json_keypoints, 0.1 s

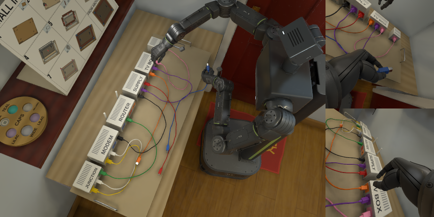R 618 -157 171, 13 12 -98, 75 63 17, 4, tips 13 28 105, 13 51 105, 6 37 62, -8 34 55, -18 33 50. L 331 -177 137, -9 -92 -38, -87 -11 48, 3, tips 13 -29 104, 14 -50 105, 6 -38 52, -9 -35 47, -18 -35 43. Base. Camera 509 671 1397, 3 -41 -91, -99 -14 3
{"right": {"points": [602.7, -170.7, 288.9, 609.4, -164.4, 168.7, 627.2, -149.5, 172.8], "thumb": [12.8, 27.7, 104.7], "index": [13.0, 50.7, 105.2], "middle": [5.6, 37.0, 62.4], "ring": [-8.0, 34.0, 55.3], "little": [-18.1, 32.6, 49.8]}, "left": {"points": [342.5, -66.7, 182.7, 321.4, -178.3, 142.3, 341.3, -175.8, 131.3], "thumb": [12.8, -28.5, 104.0], "index": [13.9, -50.2, 105.2], "middle": [5.6, -37.7, 52.5], "ring": [-8.7, -35.3, 47.1], "little": [-18.2, -34.7, 42.6]}, "base": [0.0, 0.0, 0.000]}

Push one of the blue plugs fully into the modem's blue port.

{"right": {"points": [602.9, -170.8, 288.9, 609.6, -164.5, 168.6, 627.4, -149.7, 172.7], "thumb": [12.3, 27.5, 104.2], "index": [12.7, 50.7, 105.1], "middle": [5.5, 37.0, 62.5], "ring": [-8.0, 34.0, 54.9], "little": [-17.9, 32.6, 49.9]}, "left": {"points": [368.1, -29.1, 212.5, 357.1, -145.3, 182.8, 373.1, -141.9, 170.6], "thumb": [13.5, -38.8, 100.5], "index": [14.9, -40.0, 101.0], "middle": [5.6, -37.1, 53.1], "ring": [-8.4, -35.1, 47.3], "little": [-17.9, -34.8, 42.5]}, "base": [-0.1, 0.0, 0.000]}
